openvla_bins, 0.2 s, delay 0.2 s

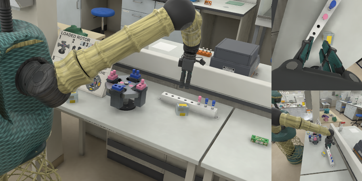R 257 -37 1689, -8 88 46, -24 43 -87, 30. Base. Camera 881, 7 -88 -46

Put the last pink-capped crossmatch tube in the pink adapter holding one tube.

145 137 126 129 124 126 68 128 128 128
